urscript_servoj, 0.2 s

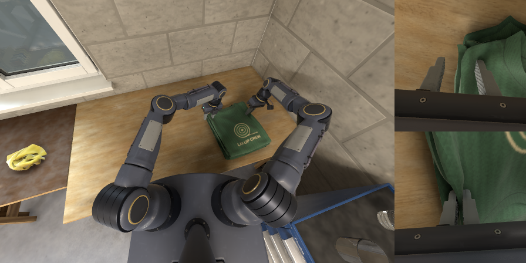R joints 40 74 45 50 -50 75 -23, 578 -356 823, -11 29 -95, -32 89 31, 7. L joints -13 96 49 42 -76 83 74, 556 -100 826, -5 13 -99, 33 -93 -14, 44. Torso joints 582. Base. Head -2 61. Camera 40 -5 1577, 48 -2 -88, -4 -100 0
servoj([0.7050, 1.2921, 0.7806, 0.8724, -0.8692, 1.3168, -0.3996]) # right
rq_move(239) # right
servoj([-0.2323, 1.6676, 0.8539, 0.7310, -1.3340, 1.4450, 1.2979]) # left
rq_move(154) # left
set_torso([0.582])
set_base([0.000, 0.000, 0.0000])
set_head([-0.0423, 1.0636])

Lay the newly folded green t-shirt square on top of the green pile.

servoj([0.7154, 1.2972, 0.8141, 0.8842, -0.9016, 1.3253, -0.3817]) # right
rq_move(240) # right
servoj([-0.2326, 1.6673, 0.8538, 0.7309, -1.3340, 1.4461, 1.2978]) # left
set_base([0.000, 0.000, -0.0004])
set_head([-0.0440, 1.0632])
